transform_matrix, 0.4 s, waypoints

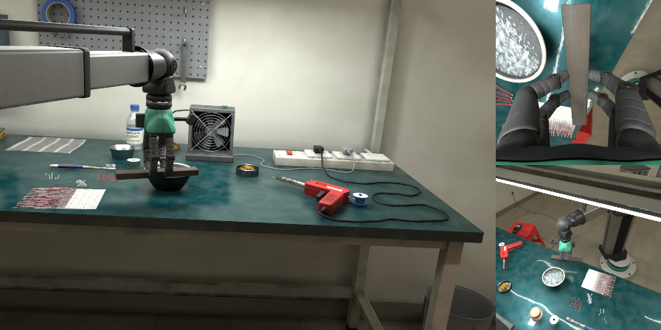R 403 -779 89, 0 0 -100, -91 42 0, 24, tips 18 -20 145, 18 20 146, -18 20 146, -18 -20 145. Camera -467 -113 411, 64 -72 -26, -74 -67 7
matrix: -0.424 -0.906 0.001 0.403 -0.906 0.424 0.000 -0.779 0.000 0.000 -1.000 0.089; gripper: 0.024; thumb: 0.018 -0.020 0.145; index: 0.018 0.020 0.146; middle: -0.018 0.020 0.146; ring: -0.018 -0.020 0.145

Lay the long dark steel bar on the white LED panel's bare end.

matrix: 0.025 -1.000 0.003 0.447 -1.000 -0.025 0.006 -0.743 -0.005 -0.004 -1.000 0.089; gripper: 0.010; thumb: 0.018 0.007 0.132; index: 0.018 -0.019 0.123; middle: -0.018 -0.019 0.123; ring: -0.018 0.018 0.124
